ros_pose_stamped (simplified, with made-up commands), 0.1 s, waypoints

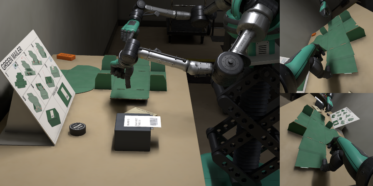R 536 -203 860, 6 18 -98, 30 94 19, 27, tips 16 18 106, 16 76 108, 6 43 75, -10 40 66, -21 39 59. L 541 260 856, 6 -17 -98, -30 94 -18, 27, tips 16 -18 107, 16 -76 108, 6 -44 74, -10 -40 66, -21 -39 60. Base. Camera 452 1759 1446, 2 -92 -39, -100 -3 2
right_pose: {position: {x: 0.5359, y: -0.2032, z: 0.8597}, orientation: {x: 0.153, y: 0.984, z: 0.092, w: 0.015}}
right_gripper: {position: 0.0271}
right_thumb: {thumb_x: 0.0164, thumb_y: 0.0177, thumb_z: 0.1065}
right_index: {index_x: 0.0163, index_y: 0.0760, index_z: 0.1079}
right_middle: {middle_x: 0.0062, middle_y: 0.0435, middle_z: 0.0747}
right_ring: {ring_x: -0.0099, ring_y: 0.0400, ring_z: 0.0659}
right_little: {little_x: -0.0210, little_y: 0.0394, little_z: 0.0591}
left_pose: {position: {x: 0.5408, y: 0.2603, z: 0.8563}, orientation: {x: -0.153, y: 0.984, z: -0.087, w: 0.016}}
left_gripper: {position: 0.0267}
left_thumb: {thumb_x: 0.0164, thumb_y: -0.0180, thumb_z: 0.1065}
left_index: {index_x: 0.0161, index_y: -0.0758, index_z: 0.1076}
left_middle: {middle_x: 0.0060, middle_y: -0.0436, middle_z: 0.0742}
left_ring: {ring_x: -0.0098, ring_y: -0.0400, ring_z: 0.0663}
left_little: {little_x: -0.0214, little_y: -0.0391, little_z: 0.0596}
base: {forward: 0.0000, left: 0.0000, turn_left: 0.000}

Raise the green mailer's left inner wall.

right_pose: {position: {x: 0.5430, y: -0.1699, z: 0.8562}, orientation: {x: 0.154, y: 0.983, z: 0.097, w: 0.015}}
right_gripper: {position: 0.0326}
right_thumb: {thumb_x: 0.0154, thumb_y: 0.0137, thumb_z: 0.1095}
right_index: {index_x: 0.0153, index_y: 0.0800, index_z: 0.1108}
right_middle: {middle_x: 0.0057, middle_y: 0.0428, middle_z: 0.0746}
right_ring: {ring_x: -0.0100, ring_y: 0.0394, ring_z: 0.0661}
right_little: {little_x: -0.0207, little_y: 0.0395, little_z: 0.0592}
left_pose: {position: {x: 0.5369, y: 0.2699, z: 0.8363}, orientation: {x: -0.154, y: 0.984, z: -0.092, w: 0.014}}
left_gripper: {position: 0.0264}
left_thumb: {thumb_x: 0.0172, thumb_y: -0.0187, thumb_z: 0.1056}
left_index: {index_x: 0.0165, index_y: -0.0756, index_z: 0.1080}
left_little: {little_x: -0.0212, little_y: -0.0391, little_z: 0.0597}
base: {forward: -0.0001, left: 0.0003, turn_left: 0.000}
